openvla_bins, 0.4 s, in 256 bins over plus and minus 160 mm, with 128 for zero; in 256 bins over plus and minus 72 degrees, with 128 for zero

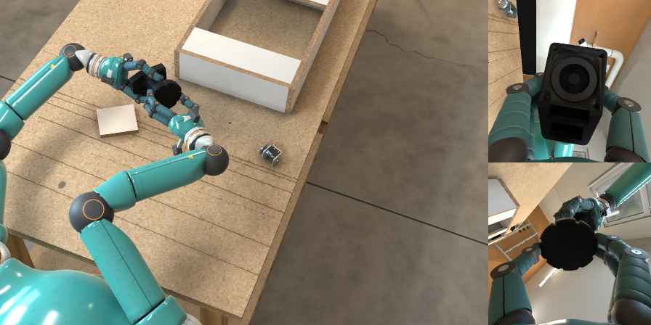R -193 -160 1668, -53 -66 54, -76 8 -65, 76, tips 0 -49 146, 12 43 147, -12 44 147. L -219 -187 1695, 92 35 -15, 13 -67 -73, 38, tips 0 33 145, 12 -22 147, -12 -23 147. Camera 1569, 7 -58 -81

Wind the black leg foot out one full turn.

128 129 128 172 182 84 124 128 128 128 128 128 128 128 128 128 128 127 127 123 122 133 48 128 128 128 128 128 128 128 128 128
